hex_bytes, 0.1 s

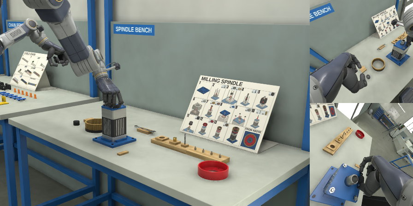R -177 373 1517, 0 100 0, 65 0 -76, 2, tips 15 34 105, 24 57 107, 7 43 64, -10 41 57, -22 40 52. L -459 230 1775, 18 94 -29, -86 1 -51, 8, tips 18 -30 106, 18 -64 108, 6 -43 74, -10 -40 66, -21 -39 59. Base. Camera 1382, 0 22 98, 100 -1 0

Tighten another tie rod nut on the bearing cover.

7FA80A7FA7FE8035EDEFD80B7FC80C7DF80980580080083F80080080D8017FC81D7FC801800800800800E90800800800800800800800800800800800800800800800800800800
